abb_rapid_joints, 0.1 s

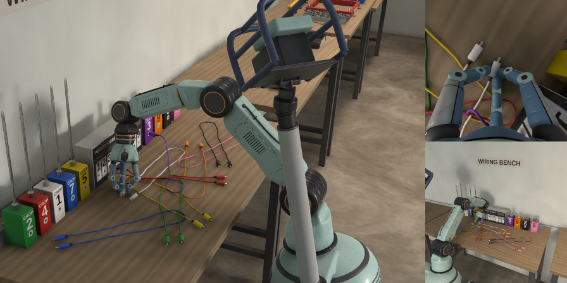R joints 2 28 74 24 74 -11, 545 72 11, -12 38 -92, 99 2 -12, 6, tips 0 -19 145, 6 4 144, -6 5 141. Torso joints 80. Base. Camera -301 1491 1005, 32 -84 -45, -93 -37 3
MoveAbsJ [2.4,28.3,74.5,23.8,74.1,-10.7], vmax, fine, tool0;
g_MoveTo 6.1;
Set_thumb [0.0,-18.6,145.2];
Set_index [5.7,4.4,144.2];
Set_middle [-5.5,5.0,141.3];
Set_torso [80.3];
Set_base [0.0,0.0,0.0];

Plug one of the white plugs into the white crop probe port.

MoveAbsJ [2.4,27.3,74.2,23.7,74.9,-10.3], vmax, fine, tool0;
g_MoveTo 27.3;
Set_thumb [0.0,11.6,126.4];
Set_index [-26.2,-14.4,111.7];
Set_middle [20.9,-11.8,116.5];
Set_base [0.2,0.0,0.0];
